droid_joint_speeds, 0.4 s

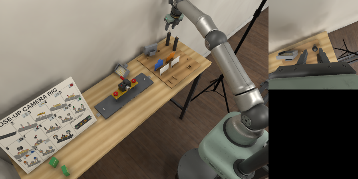R joints 18 65 -9 33 10 68 -7, 767 -273 168, 24 -7 -97, -29 -96 -1, 41. Torso joints 578. Base. Camera 85 679 1060, 42 -39 -82, -67 -74 1

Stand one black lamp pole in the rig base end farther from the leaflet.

[0.03, 0.04, 0.01, -0.06, 0.00, 0.01, -0.05, 0.63, 0.000, 0.000, 0.000, 0.000]
